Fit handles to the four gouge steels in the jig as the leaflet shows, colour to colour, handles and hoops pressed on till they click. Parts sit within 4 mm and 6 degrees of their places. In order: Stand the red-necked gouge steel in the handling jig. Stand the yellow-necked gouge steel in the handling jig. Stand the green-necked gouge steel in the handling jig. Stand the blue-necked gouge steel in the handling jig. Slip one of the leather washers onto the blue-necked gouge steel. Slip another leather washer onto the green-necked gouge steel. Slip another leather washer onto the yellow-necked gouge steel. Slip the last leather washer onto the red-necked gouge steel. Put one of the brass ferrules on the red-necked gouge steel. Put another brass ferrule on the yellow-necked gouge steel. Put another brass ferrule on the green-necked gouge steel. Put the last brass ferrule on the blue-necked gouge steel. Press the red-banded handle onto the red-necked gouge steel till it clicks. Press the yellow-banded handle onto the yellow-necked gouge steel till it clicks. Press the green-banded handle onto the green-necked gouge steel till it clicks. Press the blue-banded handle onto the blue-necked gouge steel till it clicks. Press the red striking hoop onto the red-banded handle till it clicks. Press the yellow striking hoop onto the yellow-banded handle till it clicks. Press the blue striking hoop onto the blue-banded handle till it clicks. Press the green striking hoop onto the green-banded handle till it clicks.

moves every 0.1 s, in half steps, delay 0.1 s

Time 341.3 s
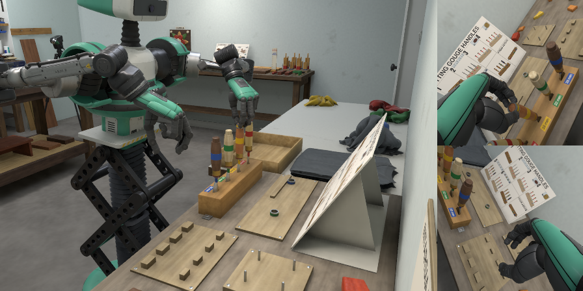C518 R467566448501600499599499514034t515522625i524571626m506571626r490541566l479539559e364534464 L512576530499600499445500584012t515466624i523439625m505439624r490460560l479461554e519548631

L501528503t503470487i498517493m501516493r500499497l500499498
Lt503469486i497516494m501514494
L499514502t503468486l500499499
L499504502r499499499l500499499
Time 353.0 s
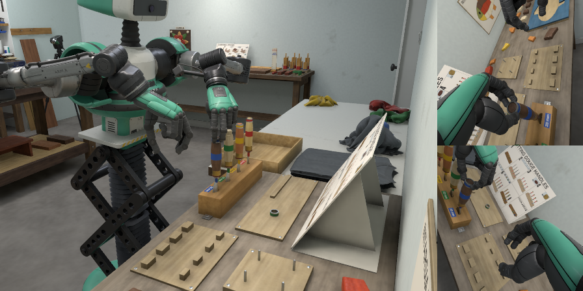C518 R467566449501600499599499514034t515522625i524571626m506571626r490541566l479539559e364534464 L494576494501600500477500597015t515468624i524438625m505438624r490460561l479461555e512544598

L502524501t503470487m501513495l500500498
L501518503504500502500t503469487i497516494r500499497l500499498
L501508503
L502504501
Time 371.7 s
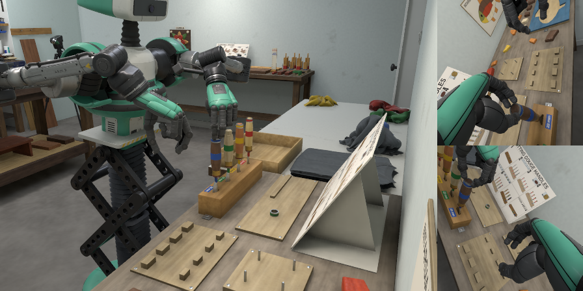C518 R467566449501600499599499514034t515522625i524571626m506571626r490541566l479539559e364534464 L494574494501600499477502597015t515470625i523438625m506441623r490460567l478461560e513543598

L501530503t501497499m501496504
L501520503t501496499m501495505
L501510503
L501502503i500501500m500494504
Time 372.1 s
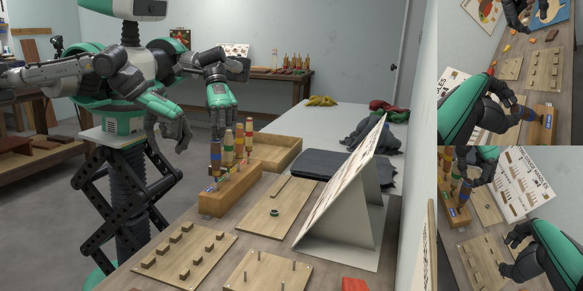C518 R467567448501600499599499514034t515522625i524571626m506571626r490541566l479539559e364534464 L494573494501600499477501597014t515469624i523438625m506440624r490460567l478461560e513543598

L499496502t500493498i500503499m500498501r500500498l501500499
L499496502t501490497i500505498m500502499r500500497l501500497
Lt500502500i500499500m500500501r500501500l500501500
Lt499506502m500499501r500500501l500500501
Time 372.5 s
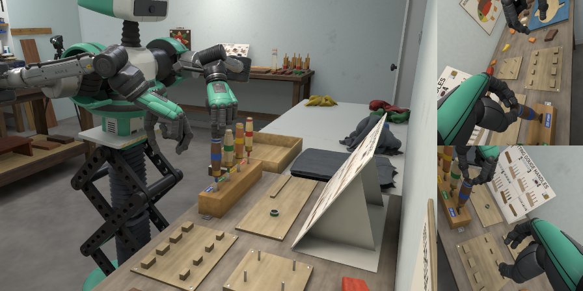C518 R467567448501600499599499514034t515522625i524571626m506571626r490541566l479539559e364534464 L494573495500600501477500597005t516461622i523442624m506440625r490460565l479461558e513543598

hold
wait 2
Lt500503500i500496501m500497500
Lt500505500i500494501m500495500
Li500495500
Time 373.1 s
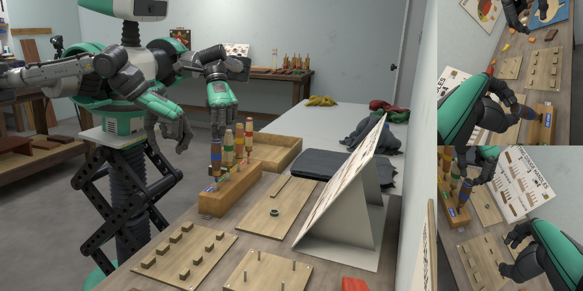C518 R467567448501600499599499514034t515522625i524571626m506571626r490541566l479539559e364534464 L494573495500600501477499597018t515470625i523437626m506436626r490460566l479461559e513543598

hold
hold
hold
L500502500e501494503
L500506500
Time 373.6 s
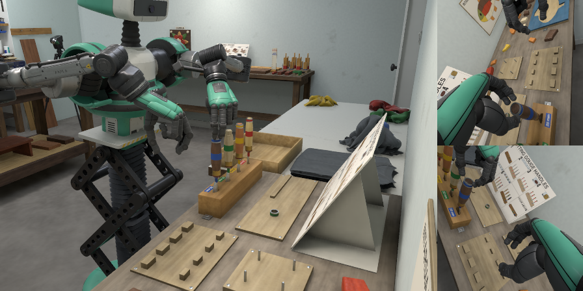C518 R467567448501600499599499514034t515522625i524571626m506571626r490541566l479539559e364534464 L494573495500600501477499597025t515473625i523433625m506433626r490460566l479461559e513542598

L502510501
L501514498
L501512498
hold
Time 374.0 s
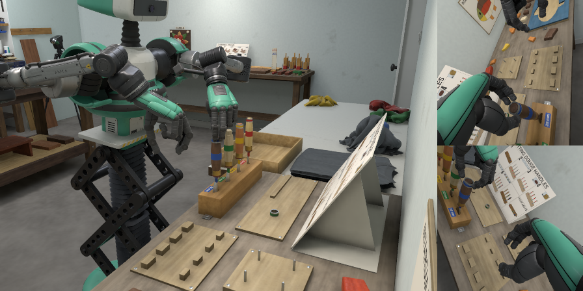C518 R467567448501600499599499514034t515522625i524571626m506571626r490541566l479539559e364534464 L494575494500600501477499597025t515473625i523433625m506433626r490460566l479461559e513543598

hold
hold
Lt500496500i500504500m500504500
Lt501493499i500503500m500504499
Lt500498500i500501500m500502500
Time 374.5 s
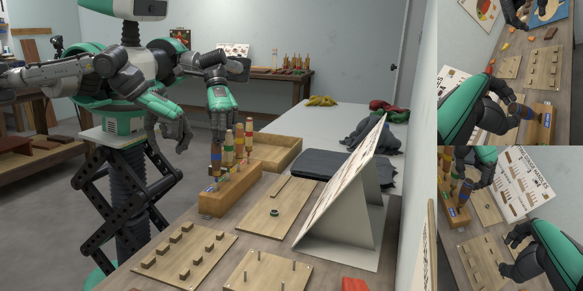C518 R467567448501600499599499514034t515522625i524571626m506571626r490541566l479539559e364534464 L494575494500600501477499597020t515471625i523435626m507435626r490460566l479461559e513543598

Lt501496499i500502499m500503499
L500500500t501489497i499506498m500506498r500500498l500500498
Lt502482494i499509497m499509496r500500497
Lt502481494i499509498m499510496r500500497l501500497
L499496502i499509498r500500497
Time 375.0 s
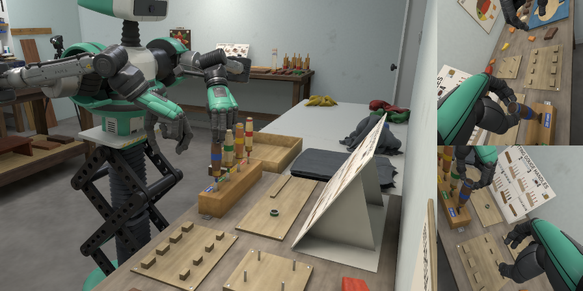C518 R467567448501600499599499514034t515522625i524571626m506571626r490541566l479539559e364534464 L494576494500600501477499597017t515469624i524436625m506437625r490460563l479461557e513543598

L499490502t501481494i499510497r500500497l501499498
L500484500t501482494i499509497r500500497l500500498
L500484500t501484495i499508498m500508497r500500497l500500498
L500488500t501486496i498506498m500507497l500500498
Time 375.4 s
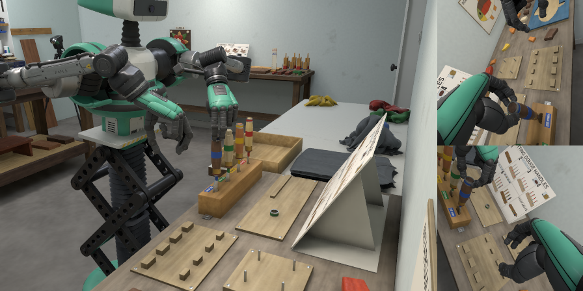C518 R467567448501600499599499514034t515522625i524571626m506571626r490541566l479539559e364534464 L494573495500600501477499597017t515469624i524437625m506437625r490460560l479460554e513542598

Lt501487496r500499497l500499498
Lt501488497m500506498l500499498
Li499506499
L499504502t501492498i500504499m500504498
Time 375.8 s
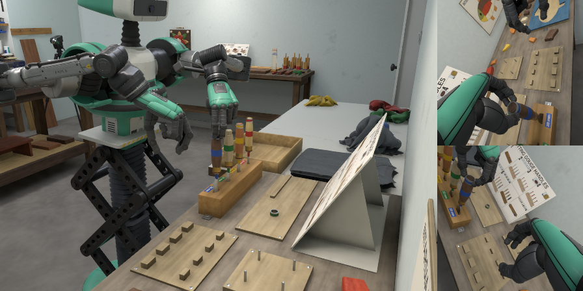C518 R467567448501600499599499514034t515522625i524571626m506571626r490541566l479539559e364534464 L494573494500600501477499597018t515470624i523436625m506437625r490459557l478459552e513542598

L499514502t500498500i500501500m500501500r500500501l500500501
L499518502t500501500i500499500m500499500
L500512500t500501500i500498500m500499500
R507498503 Lt500501499m500498499
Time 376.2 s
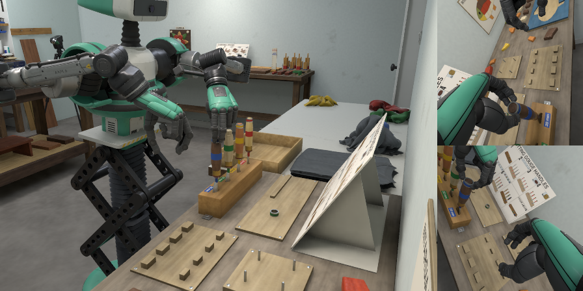C518 R467567448501600499599499514034t515522625i524571626m506571626r490541566l479539559e364534464 L494576495500600500477500597021t514471625i524435625m506435626r490459558l478459553e513543598

R523492512 Lt500502500i500497500m500497500
R547496523 L499494502t500507500i500493500m500493500r500500502l500500501
R575516537500498500500 L501474503i500494500r500501504l501502503
R595540548500496500500e581540474 L507458514i500497500r500501504l500501503
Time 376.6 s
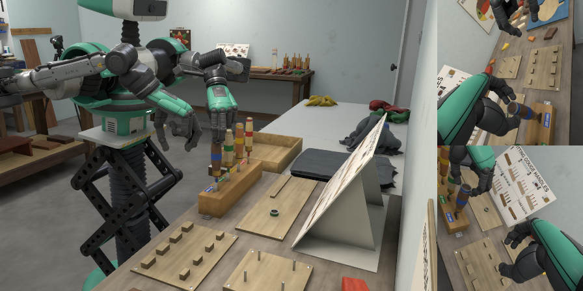C518 R477567453501600500599499515034t515522625i524571626m506571626r490541566l479539559e372539461 L494574495500600501477499597033t514477624i524428625m506429625r490460560l478460554e513543598

R602556551500496500500 L522458544r500500504
R600562550499496497500 L536466577500498500500r500499503l500500502
R600568552499496497500 L547476599500494500500r500500502e529498593
R598568551498496499500 L552482612500492500500r500500502l500500502e525500609
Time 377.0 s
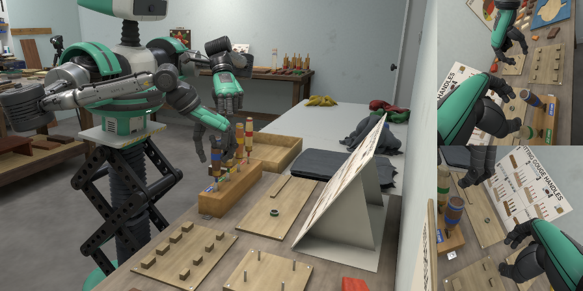C518 R498580463501600500598499518034t515522625i524571626m506571626r490541566l479539559e392549458 L501566509501600500475500597035t514478624i524428625m506428625r491460564l478461557e517541611

R594572550498496499500 L553488615500492500500l500500502e516504614
R593574547499496497500 L553492615502492501500e505506613
R591580546 L553494615502492501500t501500500l501500501e496506614
R588582543499496497500 L553496615502492501500e487504616
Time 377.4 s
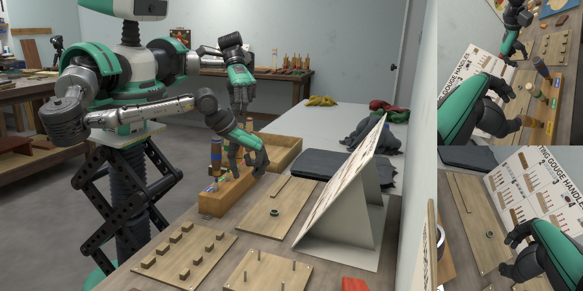C518 R518596473501600500598499520034t515522625i524571626m506571626r490541566l479539559e411557461 L512564533501600499469501595035t515479624i524428625m506428625r490460566l478461559e519542636

R583586540498496499500 L553498615501490503500e477504614
R574584536498496499500 L554496613501490503500e467500610
R552574527 L553500615502492501500e457500608
R529554515 L553502615502492501500e449496602
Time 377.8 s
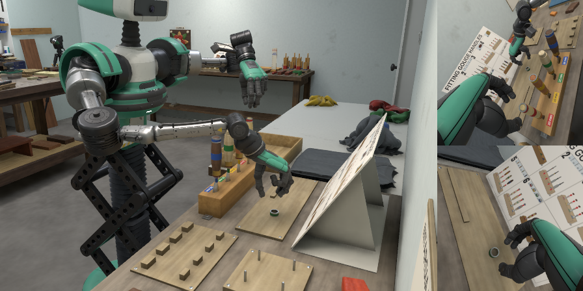C518 R534613481500600500597500523034t515522625i524571626m506571626r490541566l479539559e426565469 L524564557500600499463501593035t515479624i524428625m506428625r491460566l479461559e512542660

R511528505 L553502615502492501500
L554502613502492501500
R498500499501500498500 L552504612502492501500
L552506612502490501500
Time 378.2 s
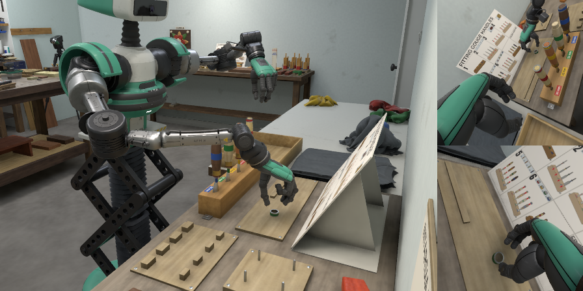C518 R535616482501600500597499523034t515522625i524571626m506571626r490541566l479539559e427566470 L535565581500600500457500590035t515479624i524428625m506428625r491460566l479461559e499541680

L552510610500492500500
L548512600500494500500
L538516578
L525516552
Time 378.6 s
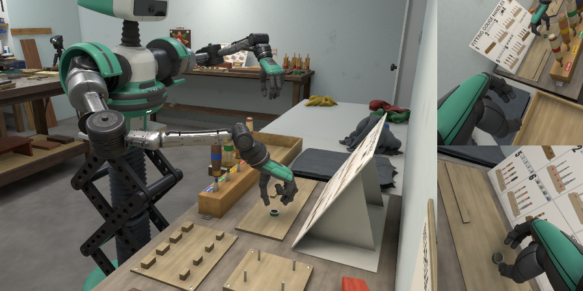C518 R535616482501600500597499523034t515522625i524571626m506571626r490541566l479539559e427566470 L545567602500600500453500588035t515479624i524428625m506428625r491460566l479461559e486537690

L511510524
hold
L500500500
hold
R500504500 L500500500500498500500
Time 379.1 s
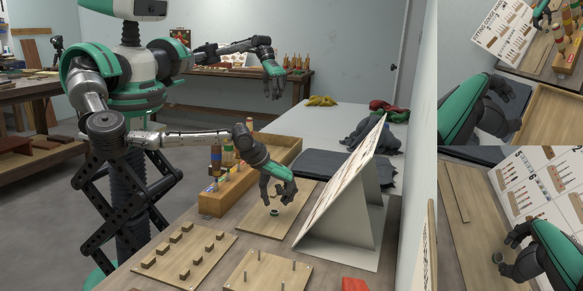C518 R535617481501600500597499523034t515522625i524571626m506571626r490541566l479539559e427566470 L546569605500600500453500588035t515479624i524428625m506428625r491460566l479461559e485537691

R498522499
R498536499
R498534499
R500526500
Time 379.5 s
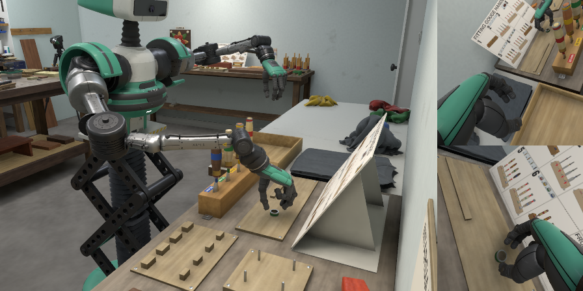C518 R535622481501600500597499523034t515522625i524571626m506571626r490541566l479539559e427568471 L546569605500600500452500588035t515479624i524428625m506428625r491460566l479461559e485537691

R500514500
hold
hold
Rt500505500i500494500m500496500
R498498499t500506500i500493500m500494500
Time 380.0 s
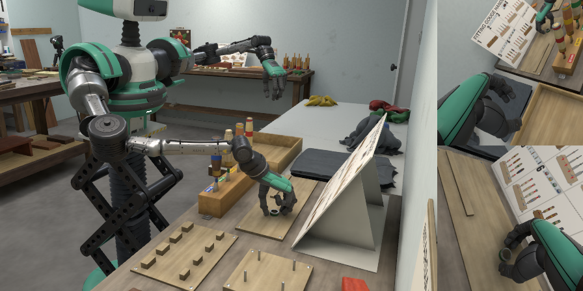C518 R535624481501600500597499523034t515522625i524571626m506571626r490541566l479539559e427569471 L546569605500600500452500588035t515479624i524428625m506428625r491460566l479461559e485537691

Rt500506500i500493500
Rt500505500m500495500
Rt501506499i499495499m500497499
Rt502517495i498490497m500492497r500500498l500501498
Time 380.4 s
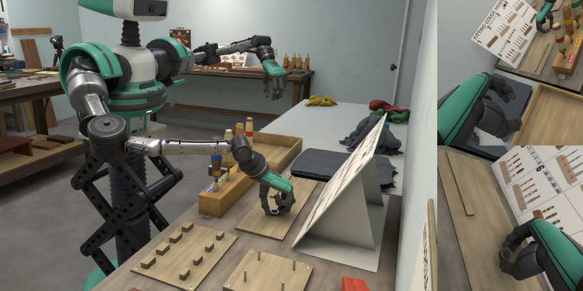C518 R535624481501600500597499523020t515529625i524564626m506564626r490541566l479539559e427569471 L546569605500600500452500588035t515479624i524428625m506428625r491460566l479461559e485537691

R499494502t502521493i498488496m500491496r500500497l500500497
R497474501t502516494i499489496m500494497l501500497
R494448504t502514496i499489497m500494498r499500497l501500497e495476487
R485420513t502509498i499492498m500496499r499500497e487466479
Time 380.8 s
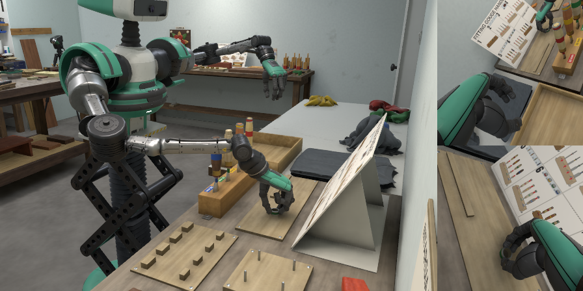C518 R534621481502600500597498523016t514531624i524562626m506562624r491540563l479539556e426567470 L546569605500600500452500588035t515479624i524428625m506428625r491460566l479461559e485537691

R476404525m500497499l500500498e482464477
R469398532t502509498i498493498r500501497l500500498
R462398538t502509498i499494498m500498499l500500498
R456400542t502508498r500501497l500501498
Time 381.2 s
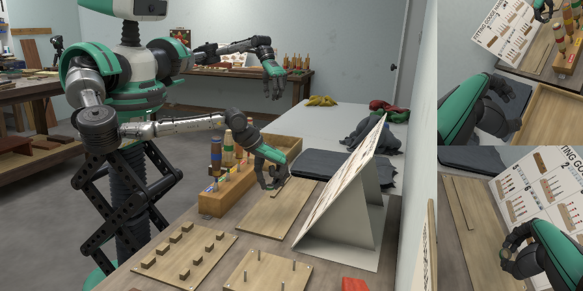C518 R529601487502600500597498523017t514530624i524562626m506561624r490541559l479539553e421560465 L546569605500600500452500588035t515479624i524428625m506428625r491460566l479461559e485537691

R454402545t502506499i499495499m500499500r500501498
R451406548r500501499l500501500
R447410551t501505499i499496499r500501500
R444412554t501504499m500500499r500500501l500501501e490464489
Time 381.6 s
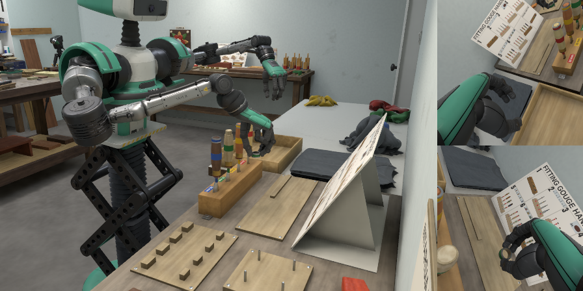C518 R519580497502600500597498523018t515530625i524562626m506562625r490542557l478540552e417554462 L546569605500600500452500588035t515479624i524428625m506428625r491460566l479461559e485537691

R443422556t501503499i499496499m500501500r500499502l500500502
R443440556i499497499r500499503l501499503
R450466550t501504499i499496499m500499500r500499503
R465500535t501507498i499495498m500498499r500500501
